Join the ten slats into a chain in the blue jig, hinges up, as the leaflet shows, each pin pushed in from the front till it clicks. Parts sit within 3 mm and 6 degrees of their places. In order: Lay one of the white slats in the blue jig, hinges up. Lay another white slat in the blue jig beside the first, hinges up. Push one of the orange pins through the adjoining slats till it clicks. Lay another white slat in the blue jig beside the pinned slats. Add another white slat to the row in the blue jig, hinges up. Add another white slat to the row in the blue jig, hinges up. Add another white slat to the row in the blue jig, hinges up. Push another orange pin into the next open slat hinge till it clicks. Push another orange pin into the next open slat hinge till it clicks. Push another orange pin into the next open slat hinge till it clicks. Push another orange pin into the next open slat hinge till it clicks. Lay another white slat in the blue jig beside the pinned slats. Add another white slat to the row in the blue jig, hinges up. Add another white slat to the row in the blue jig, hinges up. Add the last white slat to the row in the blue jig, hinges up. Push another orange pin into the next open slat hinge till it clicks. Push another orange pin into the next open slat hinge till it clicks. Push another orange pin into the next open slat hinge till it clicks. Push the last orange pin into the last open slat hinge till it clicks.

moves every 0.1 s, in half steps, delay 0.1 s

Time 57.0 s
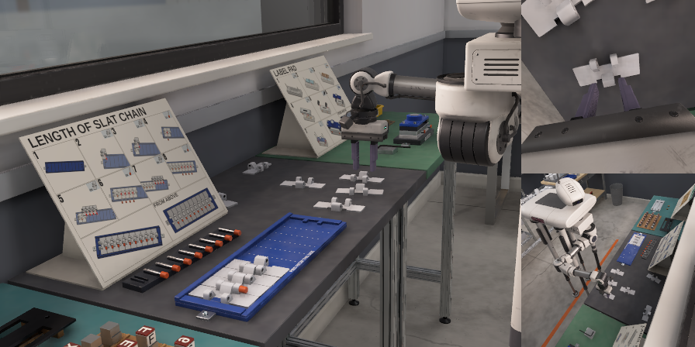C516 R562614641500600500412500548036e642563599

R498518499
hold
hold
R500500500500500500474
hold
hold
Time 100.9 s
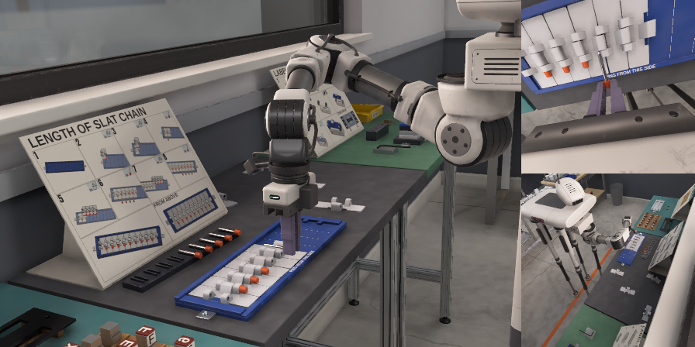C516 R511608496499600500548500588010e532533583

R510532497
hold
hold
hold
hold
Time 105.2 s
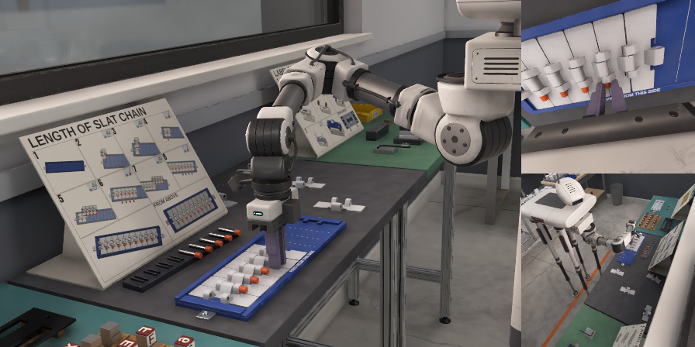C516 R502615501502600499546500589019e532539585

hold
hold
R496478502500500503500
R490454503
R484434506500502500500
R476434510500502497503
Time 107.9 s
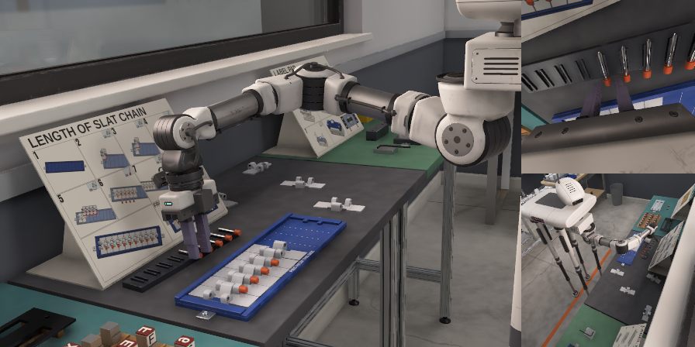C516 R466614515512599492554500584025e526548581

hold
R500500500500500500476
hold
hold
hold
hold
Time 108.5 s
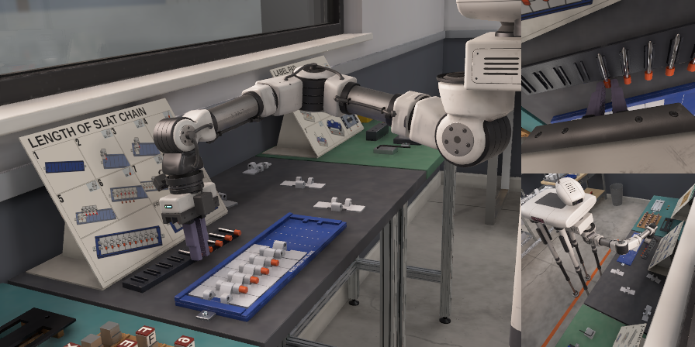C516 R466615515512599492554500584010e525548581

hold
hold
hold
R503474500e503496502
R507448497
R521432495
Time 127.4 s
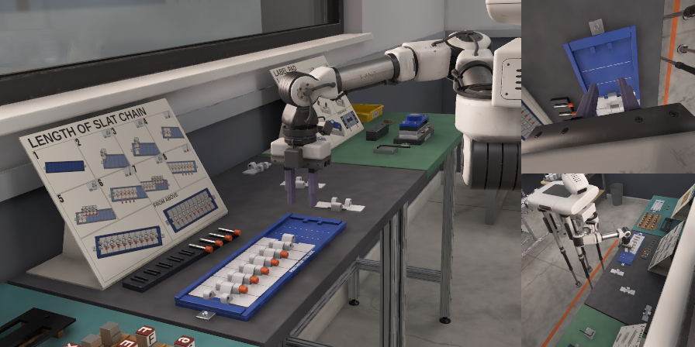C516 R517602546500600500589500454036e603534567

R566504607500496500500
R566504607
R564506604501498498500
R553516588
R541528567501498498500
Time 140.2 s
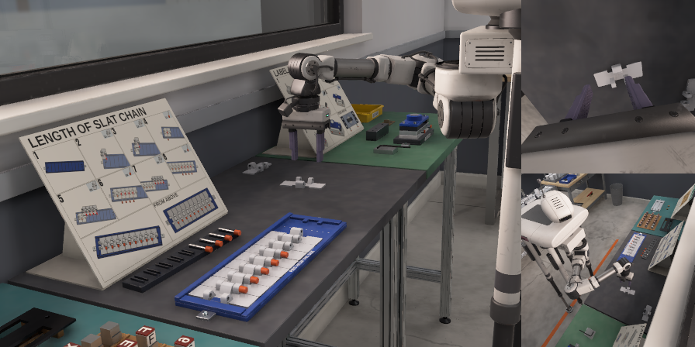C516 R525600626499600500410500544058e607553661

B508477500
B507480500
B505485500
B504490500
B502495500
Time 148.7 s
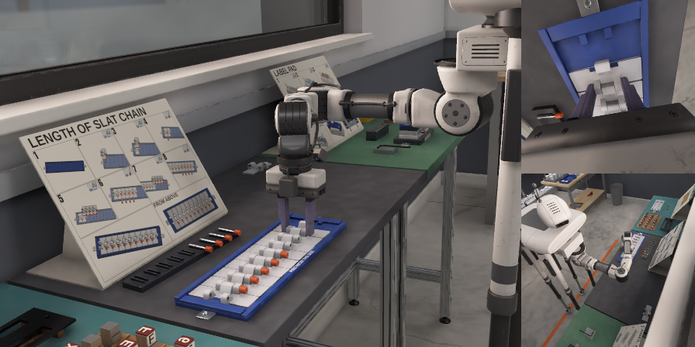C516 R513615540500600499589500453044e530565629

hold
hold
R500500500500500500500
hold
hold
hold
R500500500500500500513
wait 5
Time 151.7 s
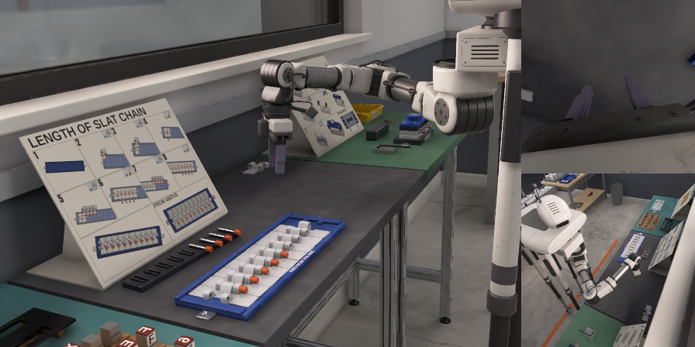C516 R504602615494600498520500402057e579559670

R485502641500546503500
R483502642500546503500
R485502641502546501500
R484504638502546501500
R487512627503542502500
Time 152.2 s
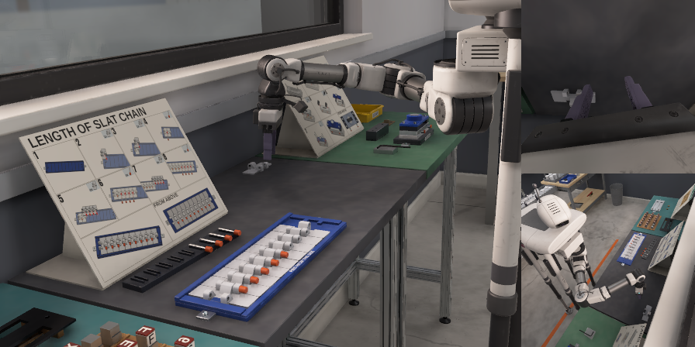C516 R500602647492600500484499401057e591559673

R488524611502538504500
R492536575503526502500
R494540540502514501500
R496526512
R498510503
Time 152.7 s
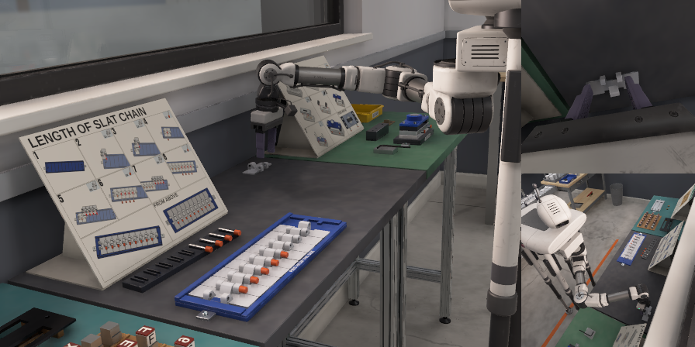C516 R498607674491600504454500411057e592561673

hold
hold
R490512498500498500500
R482526495500496500500
R485536494500496500500
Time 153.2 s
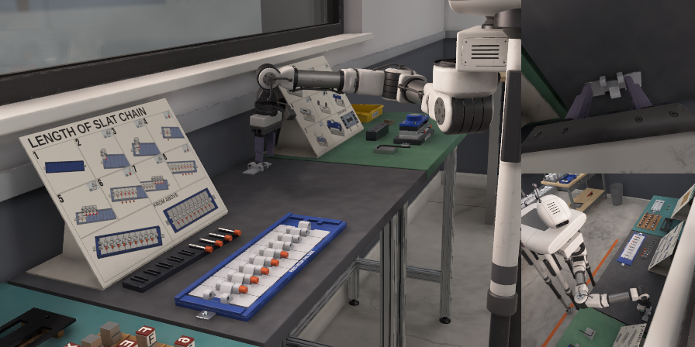C516 R496611674491599504454500411057e592562673

R494534498
R500522500e500518500
Re500510500
hold
R500498500500500500476
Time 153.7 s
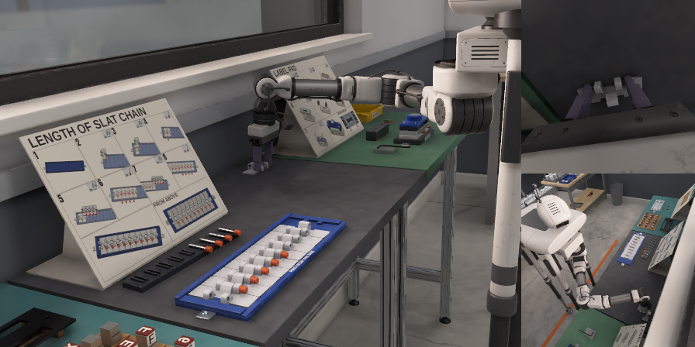C516 R495617674491599504456500410057e590566673

hold
hold
hold
hold
hold
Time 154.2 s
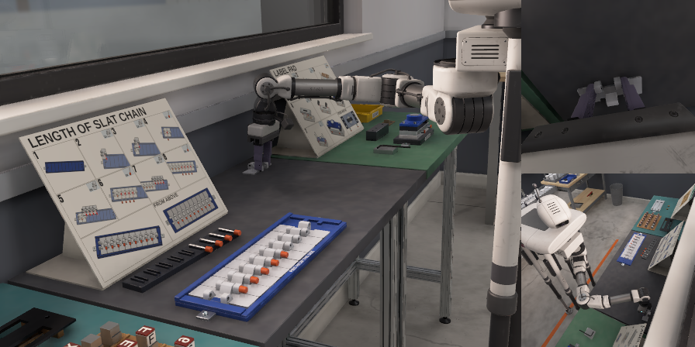C516 R495617674491599504456500410044e590566673

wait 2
R501476496
R502452490500504500500
R506434467500512500500
R511436439500522500500
R517454409500534500500
R521474386500544500500e494488498
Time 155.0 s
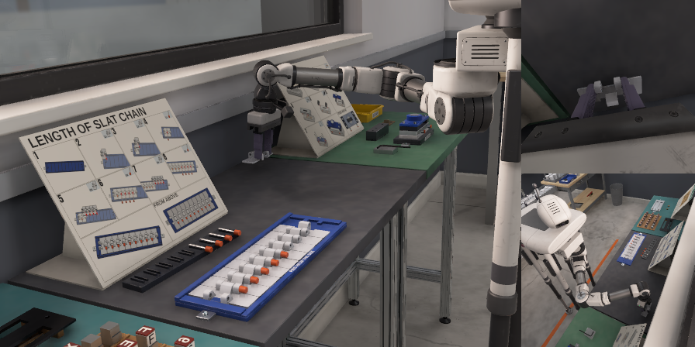C516 R495607670491599505451500413044e590560673

R525490374500548500500
R525496371498548499500
R525498371498548499500
R524500368498548499500
R525500366498548499500
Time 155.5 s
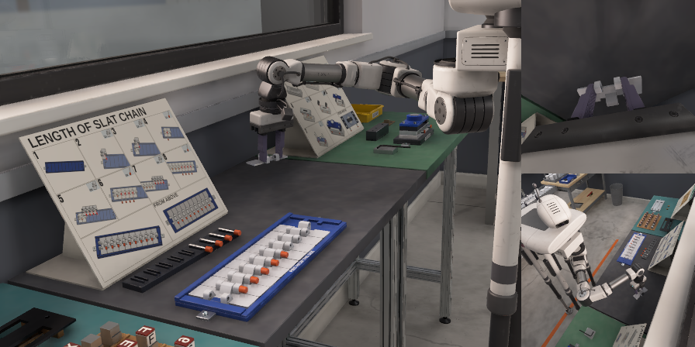C516 R502602638494599509420500441044e586557672

R527498367498548499500
R526498369500550500500
R526498369499550502500
R524498368497550500500
R526498369497548500500
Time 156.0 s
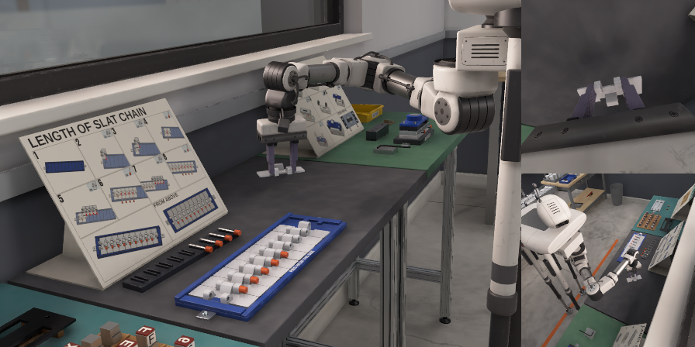C516 R509602605498599511402500479044e571552666

R526498369498548499500
R526498369498550499500
R526500369498550499500
R525502371500548500500e415484416
R524512382500544500500
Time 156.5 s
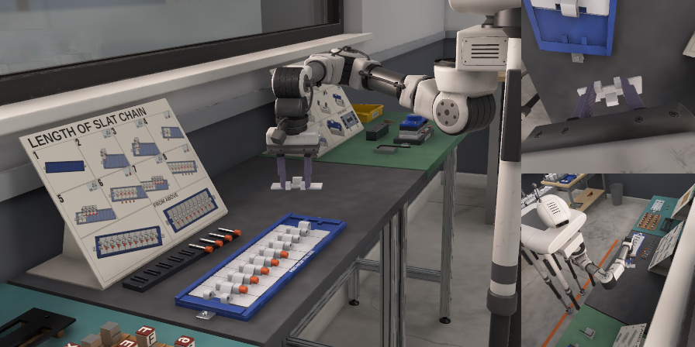C516 R515602573502599510402500521044e549545650

R520522402500536500500
R513534436497524500500
R505536465497514500500
R502526490
hold
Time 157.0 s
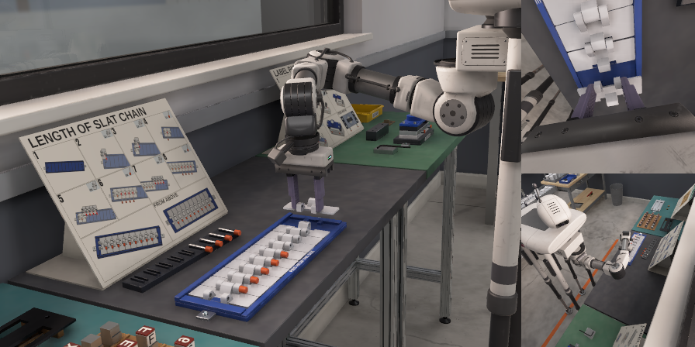C516 R520607552505599509411500545044e536545635

hold
hold
hold
R498510499502500501500
R498518499503500500500
R500522500
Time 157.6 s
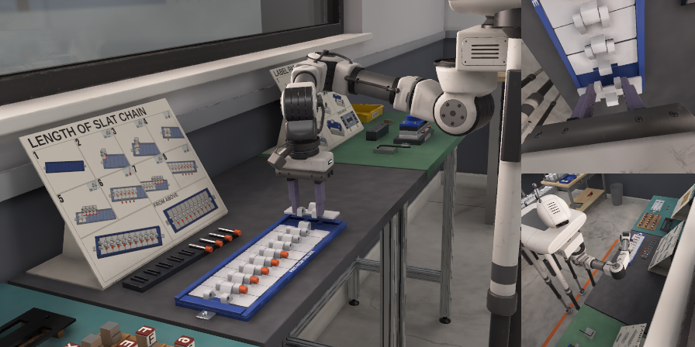C516 R520609552505600509412500547044e536546635

R500518500
R498512499
R496506499
R497502498
R497500498
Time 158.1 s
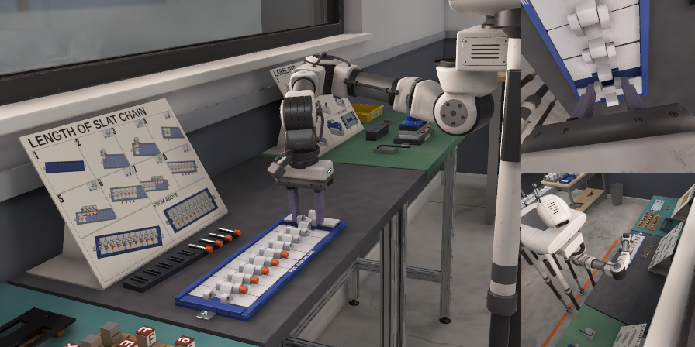C516 R520613551505599509412500547044e535548634

R498500496
R499500494
R495500489
R492500487
R491500489
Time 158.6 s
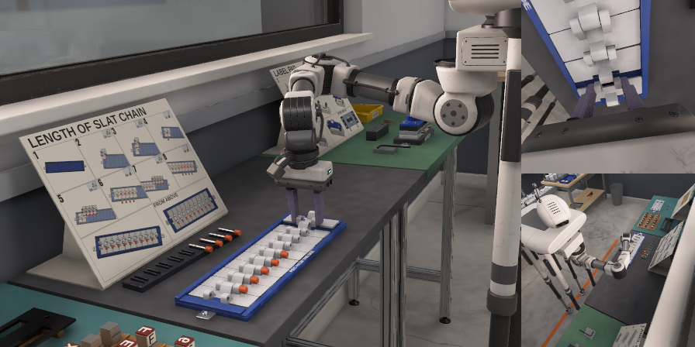C516 R519613550505599509412500547044e534548633

R491500491
R493500495
R495502497
R496504499
R497508500
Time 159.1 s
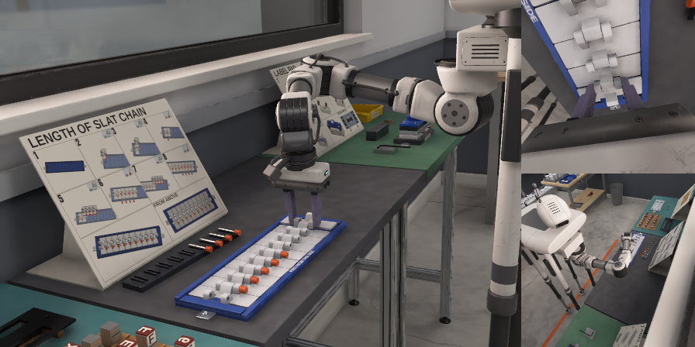C516 R518613548506599509412501547044e533548631

R499508502
R499508502
hold
hold
hold
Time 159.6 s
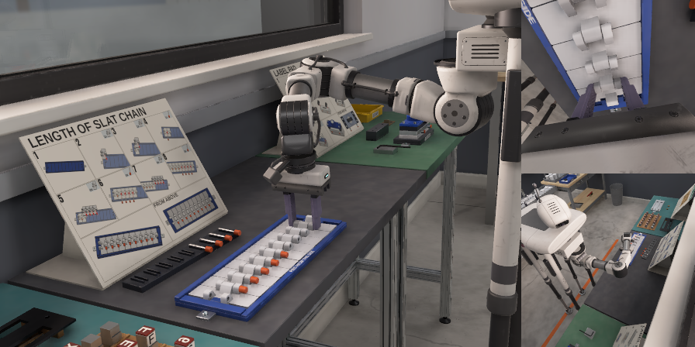C516 R518615548505599509412500547044e532549631

R499496502
R499490502
hold
R498496503
hold
R498502503
R498504503500500503500
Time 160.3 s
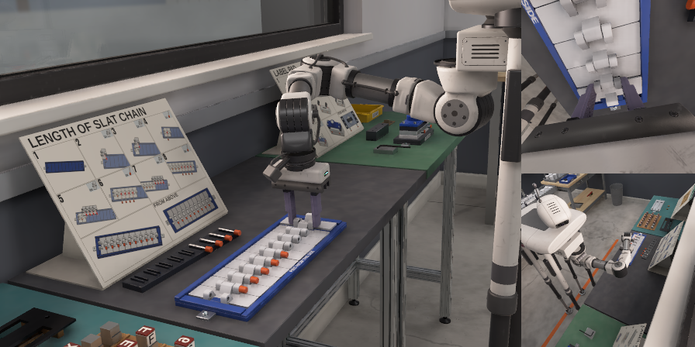C516 R518613548506599509411501547044e533548631

R498508503
R498508503
R499508502
hold
hold
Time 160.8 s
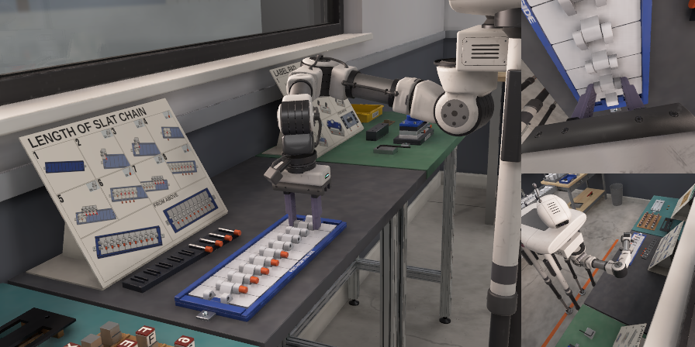C516 R518615548505599509412500547044e533549631

hold
R499502502500500500513
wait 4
R499502502
hold
hold
hold
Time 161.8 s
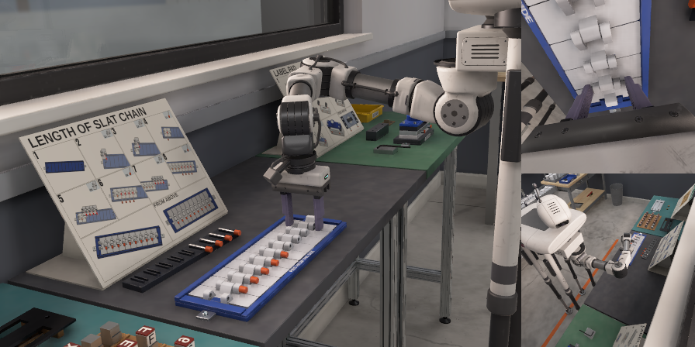C516 R517615548505599509412500547057e533549631

R498476499500502500500
R497452498500506500500
R487434494500516500500
R475436487499530502468
R458454480499548502500
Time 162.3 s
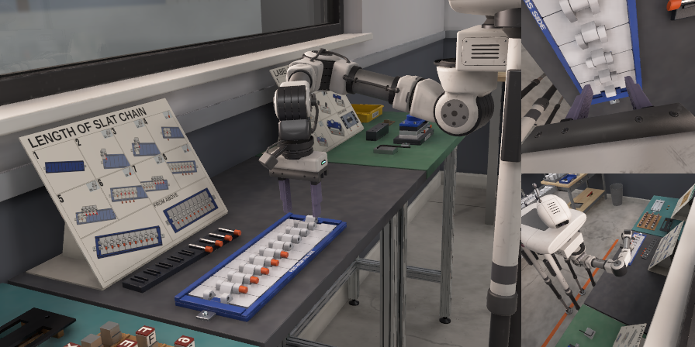C516 R517608548505599509414500551057e533545631

R447480475496562502500
R439498469496570502500
R435502471497574505500
R434502469498576506500
R433502470498576506500
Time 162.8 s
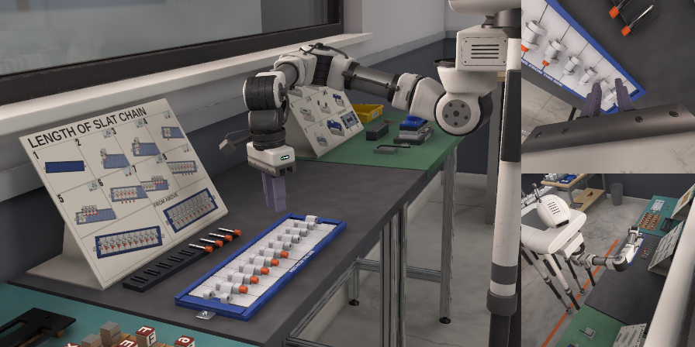C516 R502602541506600503457500590025e531541624

R433502470498576506500
R433502470498576506500
R433500470501576506500
R435502471501576506500
R440512475501568506500e484508457
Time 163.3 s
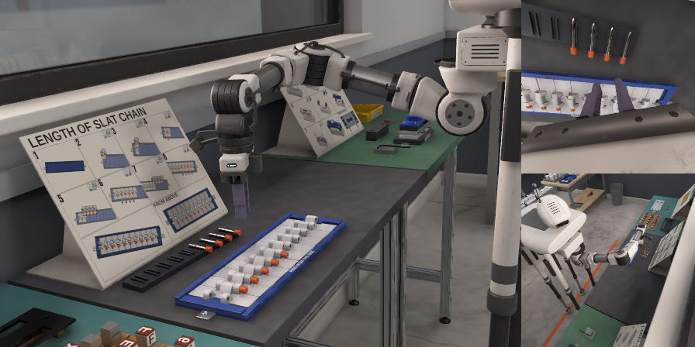C516 R485602533503600500521500598025e527539614

R451526480501556506500
R468538487500536503500
R483540493500520503500
R494526498
R500510500
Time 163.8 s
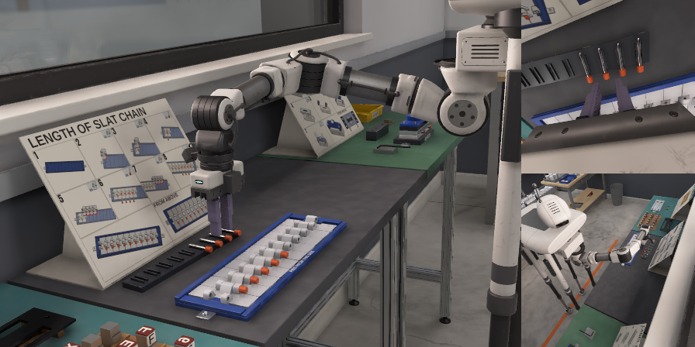C516 R476609529500600500555500584025e524542606

hold
hold
hold
R498514499
R498526499
R498534499
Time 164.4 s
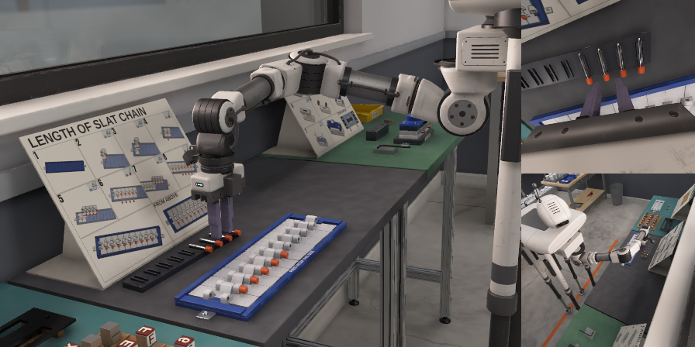C516 R476610529499600500554500584025e523543606

R500528500
R500518500
hold
hold
R500500500500498500476
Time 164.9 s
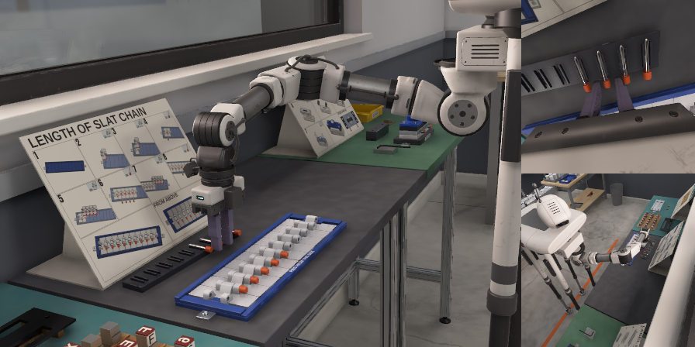C516 R476616529500600500554500584025e523546606

hold
hold
hold
hold
hold
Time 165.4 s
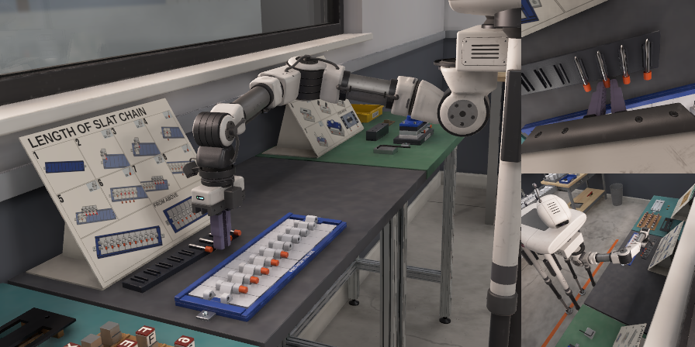C516 R476616529500600500554500584010e523546606

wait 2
R502474501
R506448499
R519430494
R536438486
R562462478501498498500
R585490469501494498500
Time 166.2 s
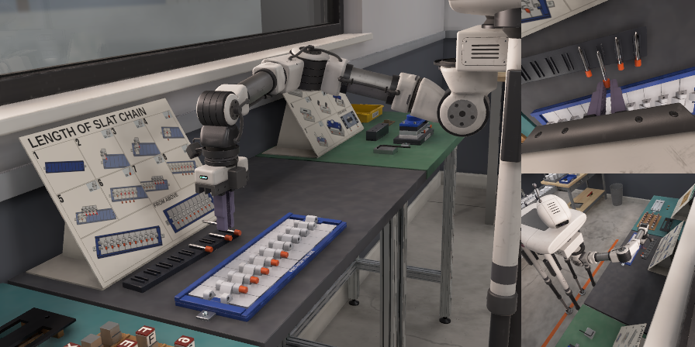C516 R478606528499600500554500584010e524539606

R608504461
R621506456498494499500
R631506452498494499500
R628510453500492497500e490518483
R611522460e483534479
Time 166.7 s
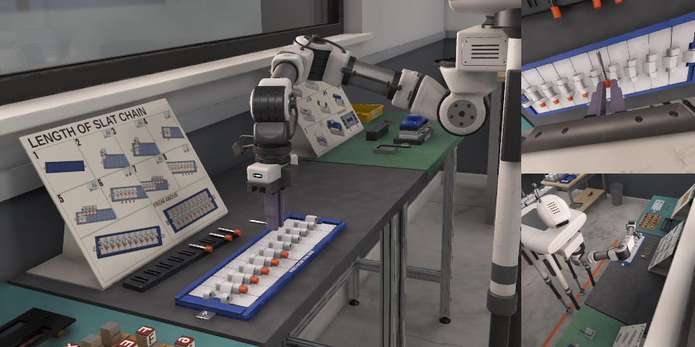C516 R506604519499600500550500587010e526534606

R585536469500496497500e483534479
R551546482
R526546491500498500500
R507532497
hold
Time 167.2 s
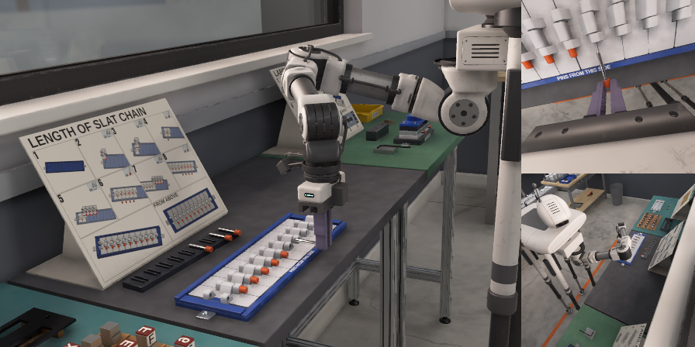C516 R524613512500600500547500588010e523540602

hold
hold
hold
R498502499498500499500
R494504498
R489506502498500499500
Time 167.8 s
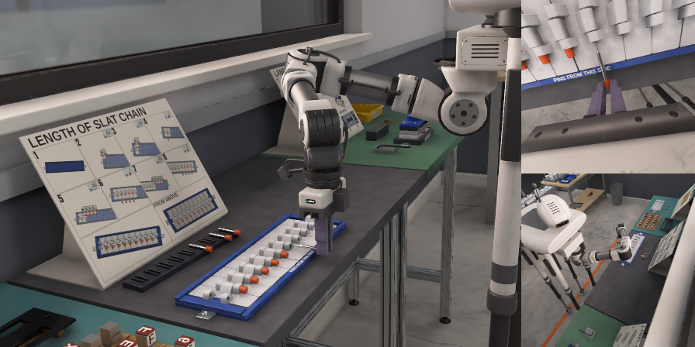C516 R524614512500600500547500588010e523541601

R487504505
R484502509
R483500510
R479500512
R478500514
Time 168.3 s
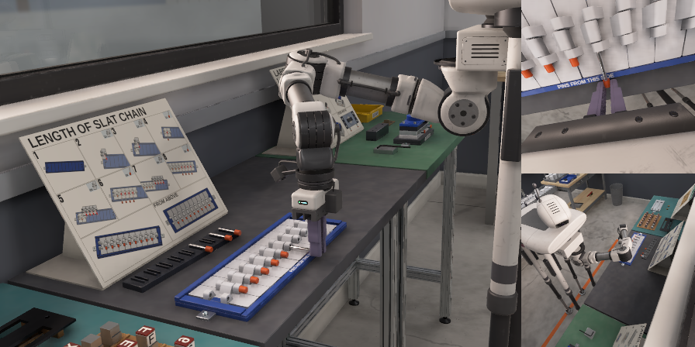C516 R521615513501600499547500588010e523542603

R475500514
R475500514
R472500515
R474502516
R472502515
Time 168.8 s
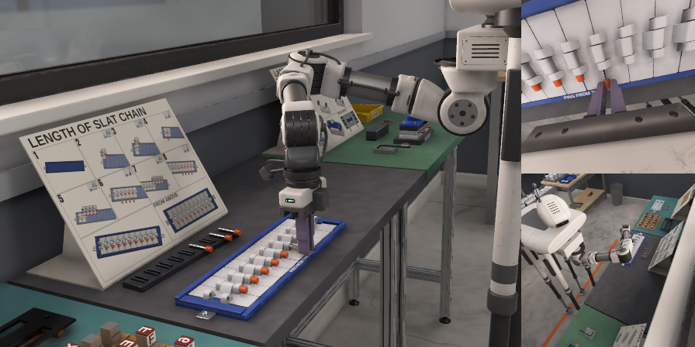C516 R516615516502600499546500589010e523543606

R474502516
R479502512
R483502510
hold
hold
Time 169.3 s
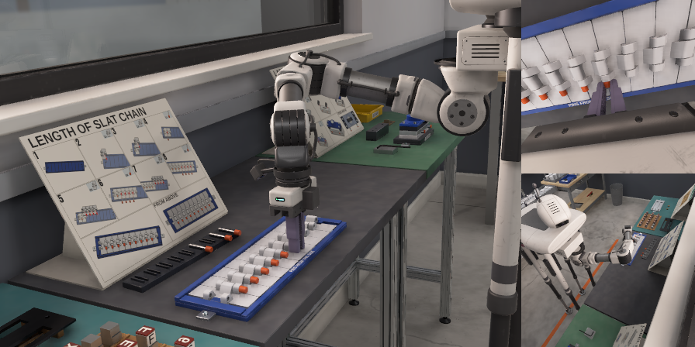C516 R512615518502600499546500589010e524543608

R494502505
R497502505
R498502503
hold
hold
R500500500500500500500
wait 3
R500500500500500500512
hold
hold
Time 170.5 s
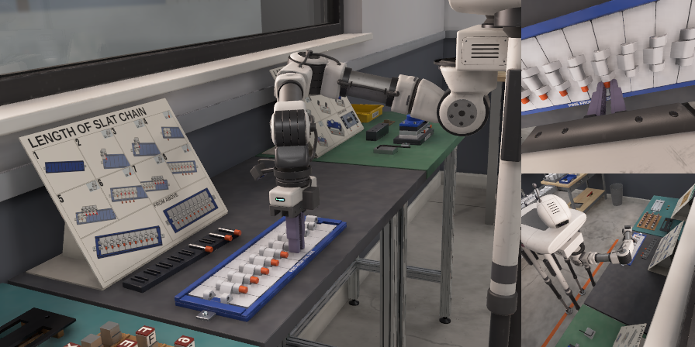C516 R512615518501600499546501589010e524543608

hold
hold
hold
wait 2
R496478502
R492454504502502501500
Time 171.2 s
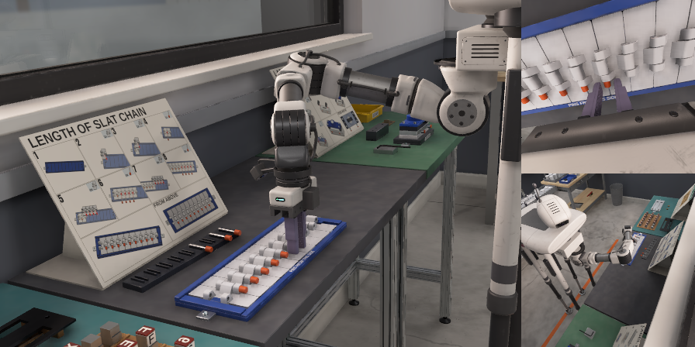C516 R512615518501600499546501589022e524543608

R485434504
R473434503500502500503
R455454505500502500500
R437480507500504500500
R411498509502506501500
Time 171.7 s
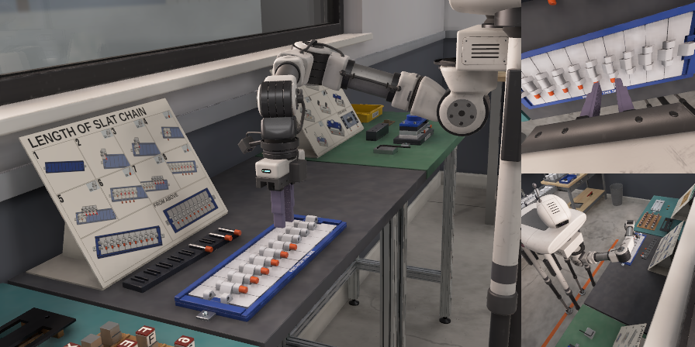C516 R505602519501600499548500588025e525537608

R390502511502506501500
R382504512502508501500
R387506511502506501500
R408516509500506503500
R432526506500504503500
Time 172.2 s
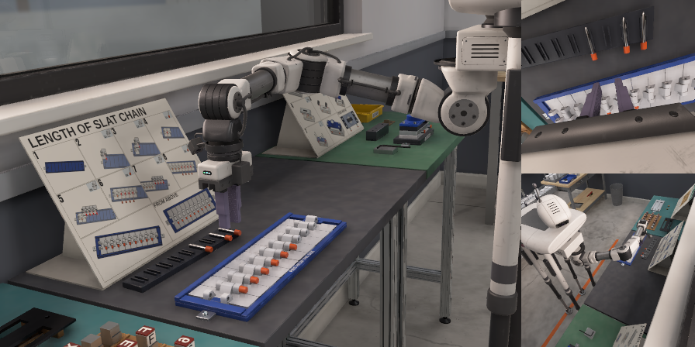C516 R478602522501600500553499585025e523541601

R461536504
R482540502
R496528499
hold
hold
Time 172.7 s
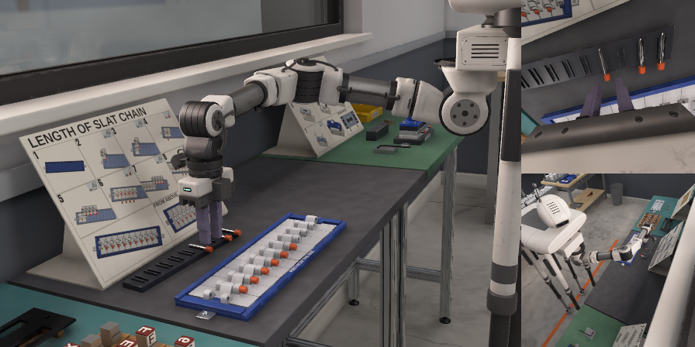C516 R471610522500600500554500584025e521546598

hold
R500514500
R498526499
R498534499
R498528499
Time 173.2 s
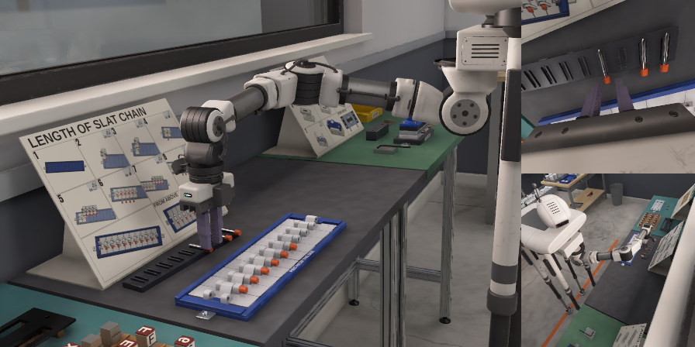C516 R471613522500600500554500584025e521547598

hold
R502506501
hold
R500500500500500500476
hold
hold
